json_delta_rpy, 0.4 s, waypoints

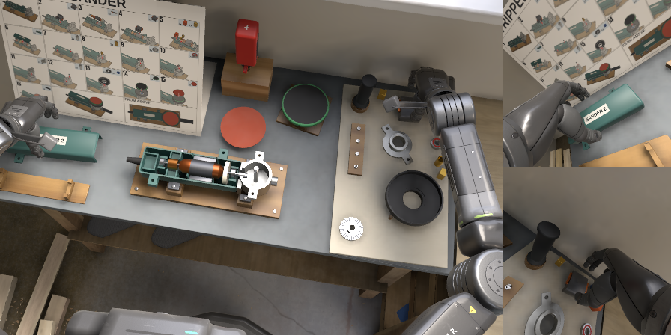R 696 -352 64, 10 0 -99, 99 5 10, 56, tips 15 12 125, 24 83 125, 6 83 125, -10 40 66, -21 39 59. L 491 410 63, -1 0 -100, -100 -4 1, 76, tips 15 -1 125, 24 -92 126, 7 -92 126, -10 -40 66, -21 -39 59. Base. Camera 72 -94 1143, 36 5 -93, 16 -99 0

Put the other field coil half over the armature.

{"right": {"position": {"x": 0.5, "y": -1.0, "z": -6.7}, "rotation": {"roll": -0.1, "pitch": -0.1, "yaw": 0.0}, "grip": 0.61, "thumb": {"thumb_x": 0.0, "thumb_y": -2.7, "thumb_z": 0.0}, "index": {"index_x": -0.5, "index_y": 1.5, "index_z": 0.0}, "middle": {"middle_x": 0.0, "middle_y": 1.5, "middle_z": 0.0}, "ring": {"ring_x": -0.1, "ring_y": 0.0, "ring_z": -0.3}, "little": {"little_x": 0.3, "little_y": 0.0, "little_z": 0.2}}, "left": {"position": {"x": 0.0, "y": -0.3, "z": -0.7}, "grip": 0.80, "thumb": {"thumb_x": 0.1, "thumb_y": -0.1, "thumb_z": 0.0}, "index": {"index_x": 0.0, "index_y": -0.2, "index_z": 0.0}, "middle": {"middle_x": 0.0, "middle_y": -0.1, "middle_z": 0.0}, "ring": {"ring_x": 0.0, "ring_y": 0.0, "ring_z": -0.6}, "little": {"little_x": 0.2, "little_y": 0.0, "little_z": 0.1}}, "base": {"forward": -0.7, "left": 0.5, "turn_left": 0.0}}
